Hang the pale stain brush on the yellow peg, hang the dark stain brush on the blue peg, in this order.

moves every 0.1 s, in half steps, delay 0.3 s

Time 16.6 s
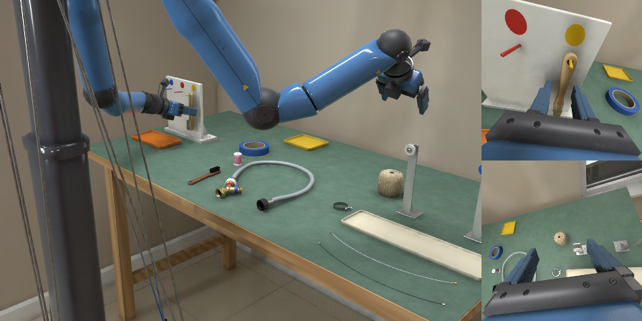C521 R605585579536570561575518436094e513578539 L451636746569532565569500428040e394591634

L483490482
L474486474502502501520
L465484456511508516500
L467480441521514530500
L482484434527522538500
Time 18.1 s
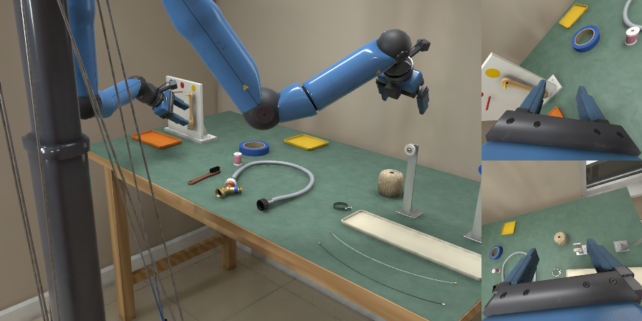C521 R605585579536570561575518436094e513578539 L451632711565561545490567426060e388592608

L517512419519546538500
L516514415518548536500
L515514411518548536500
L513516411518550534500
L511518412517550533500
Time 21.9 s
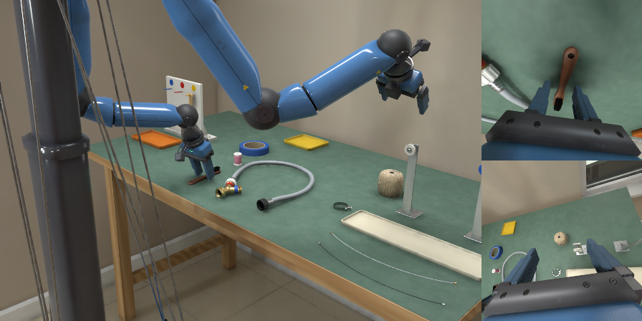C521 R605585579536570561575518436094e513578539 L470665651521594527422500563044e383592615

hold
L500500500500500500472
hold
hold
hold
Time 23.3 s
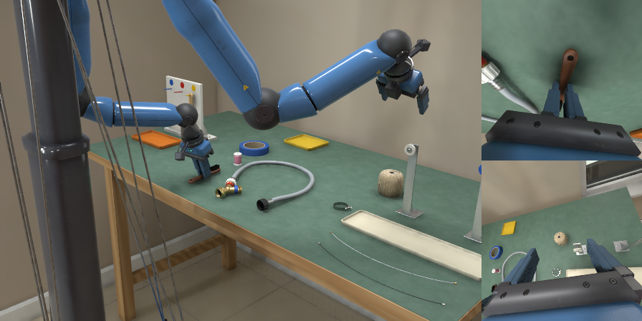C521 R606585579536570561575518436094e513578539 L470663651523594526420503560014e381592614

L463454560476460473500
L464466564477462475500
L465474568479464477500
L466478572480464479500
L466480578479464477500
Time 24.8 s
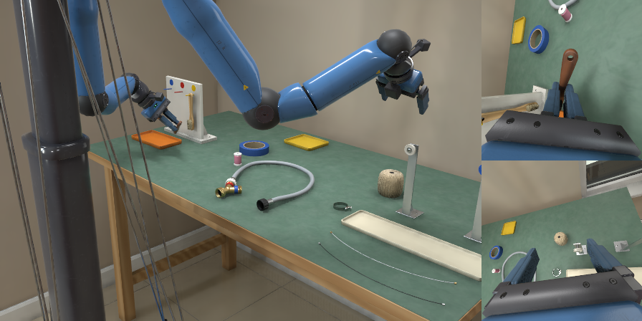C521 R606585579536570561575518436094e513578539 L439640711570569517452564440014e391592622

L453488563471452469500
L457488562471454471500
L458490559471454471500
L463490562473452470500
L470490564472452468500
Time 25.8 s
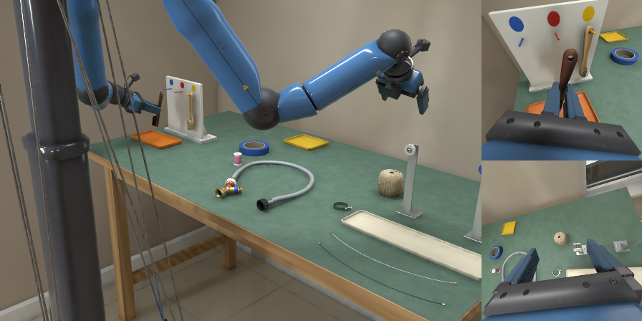C521 R605585579536570561575518436094e512578539 L418634749572544554552516416014e387589640

L508496523492488492500
L503498512495494497500
hold
hold
L499500498502500499500
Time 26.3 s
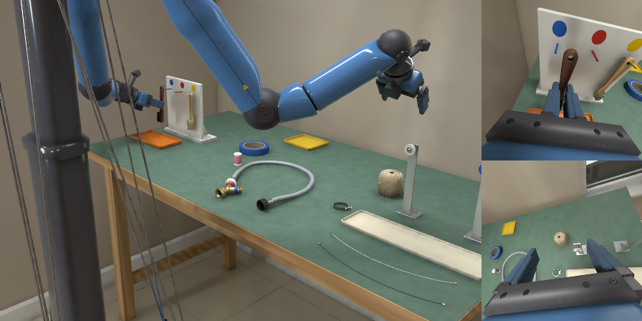C521 R606585579536570561575518436094e513578539 L420633759566542562568499427014e388588646

hold
hold
hold
L499500502
L496502507
L494506514
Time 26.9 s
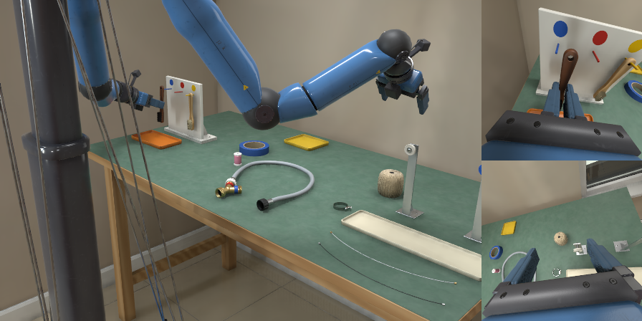C521 R605585579536570561575518436094e512578539 L420633759566541562569499427014e388588645

L491510519
L494510522501498502500
L500508523
L507504519
L512502513
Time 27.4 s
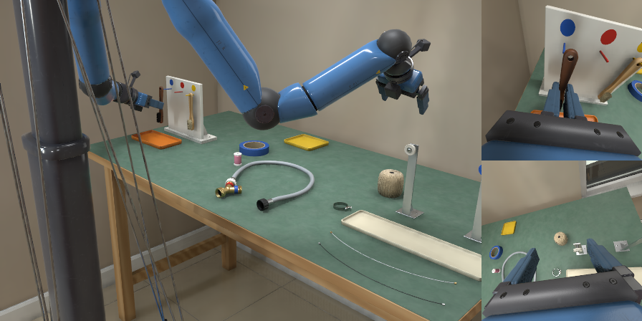C521 R605585579536570561575518436094e513578539 L418635763566541563569500428014e387586650

L513500511
L513502511
L512502513501500498500
L514500515503500495500
L516502514505500495500
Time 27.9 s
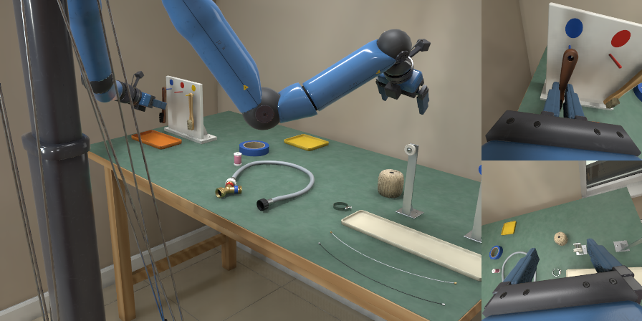C521 R605585579536570561575518436094e513578539 L421636767566542563569500428014e388584655

L514500515505500495500
L509500510505500496500
L505500505
hold
hold
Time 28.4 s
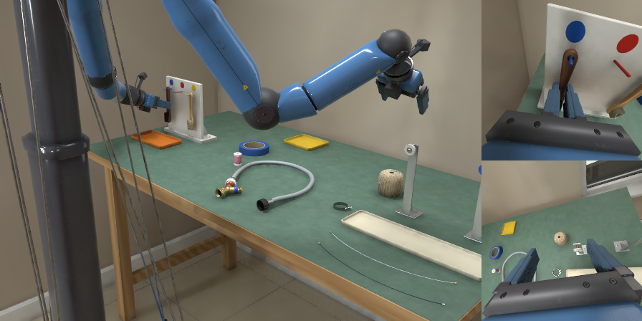C521 R605585579536570561575518436094e513578539 L425636771567536564569500428014e389581661

hold
L500500500
hold
L500500500
L500502500499500498527
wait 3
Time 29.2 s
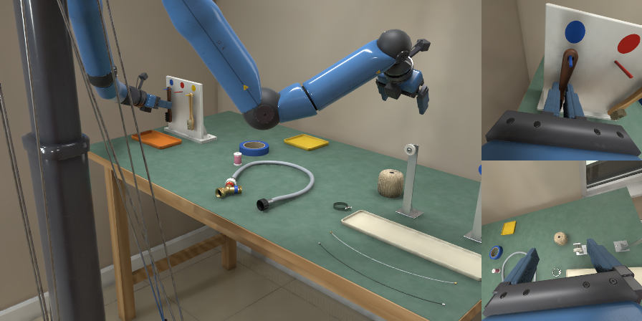C521 R605585579536570561575518436094e513578539 L426637771568536564569500428014e389581662

hold
hold
hold
hold
L499498498
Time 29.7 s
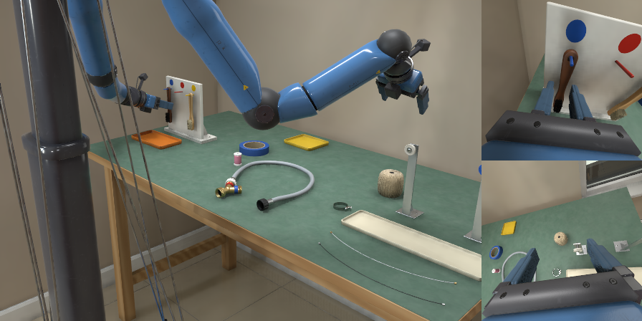C521 R605585579536570561575518436094e513578539 L426637771568536564569499428041e389581662

L495496495
L489492491
L480488481
L471482471
L460478459
L452474455
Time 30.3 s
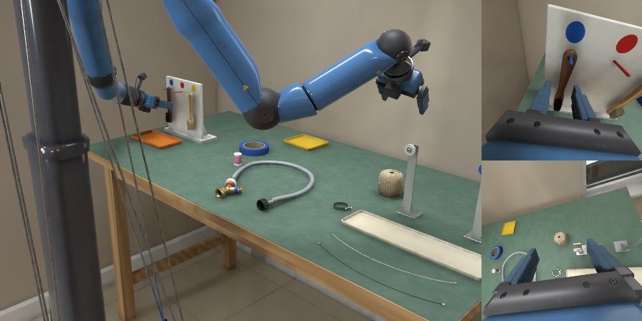C521 R606585579536570561575518436094e513578539 L424636770568536564569499428041e388583658

L463480465
L478488479
L489494491
hold
hold
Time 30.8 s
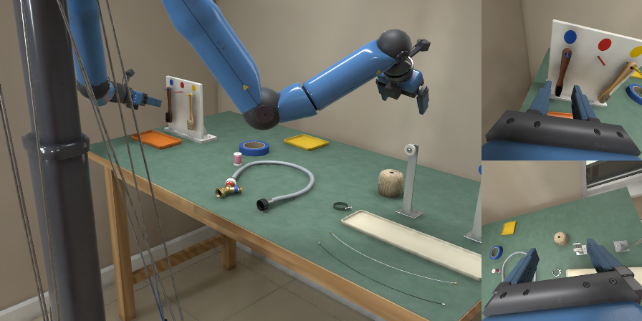C521 R605585578536570561575518436094e513578539 L414630760568536564569499428041e386588646

hold
hold
hold
hold
hold
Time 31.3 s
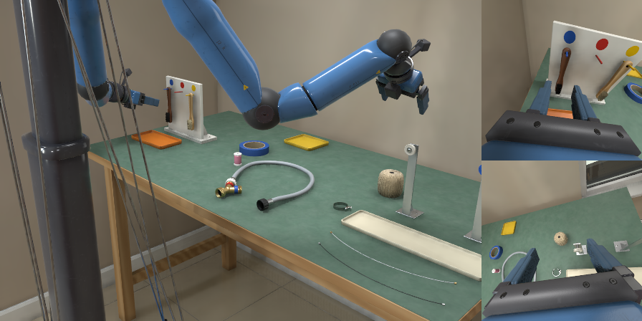C521 R606585579536570561575518436094e513578539 L413630759568536564569499428041e386588645

hold
hold
hold
hold
hold
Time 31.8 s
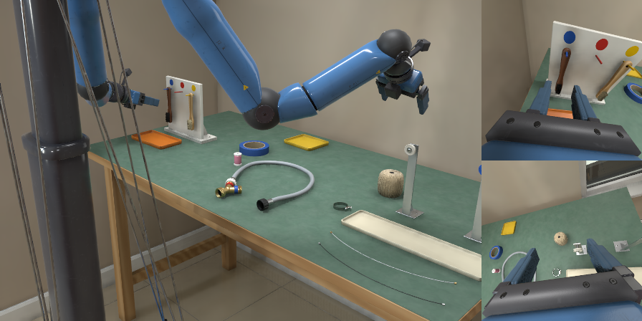C521 R605585579536570561575518436094e513578539 L413630759568536564569499428041e386588645

hold
hold
hold
hold
hold
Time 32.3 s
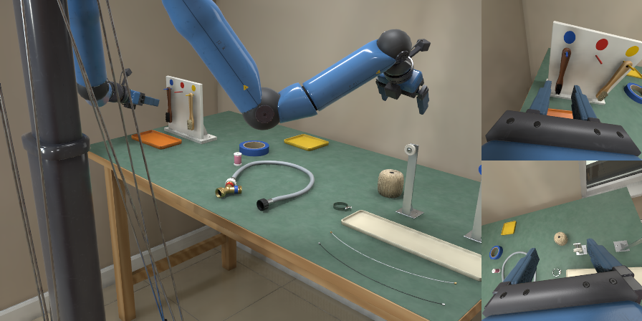C521 R605585579536570561575518436094e513578539 L413630759568536564569499428041e386588645

done
